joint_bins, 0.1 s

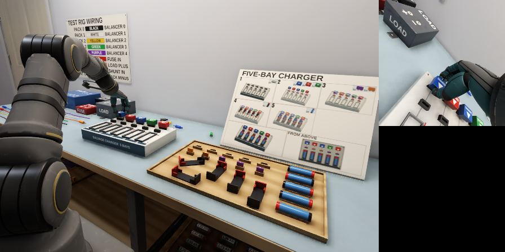R joints -42 37 -2 67 -27 48 51, 540 343 891, 1 2 -100, 100 6 1, 21, tips 13 23 104, 18 56 105, 3 56 105. Torso joints 406. Base. Camera -40 -338 1130, 82 48 -32, 51 -86 3

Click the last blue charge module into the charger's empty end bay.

128 128 128 129 128 127 129 18 129 136 123 128 122 126 128 125 127 128 128 128 128
